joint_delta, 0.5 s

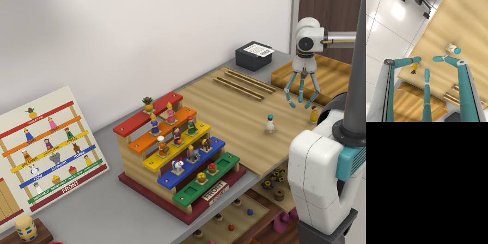R joints 80 94 -82 122 89 -87 27, 394 -508 133, 1 1 -100, 100 3 1, 37, tips 0 -25 200, 22 13 200, -21 12 200. Torso joints 465. Base. Camera -304 687 1028, 62 -54 -57, -70 -71 -9

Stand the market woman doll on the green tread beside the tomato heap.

R464528489406493538382501t500500500i500500500m500500500 B500500500
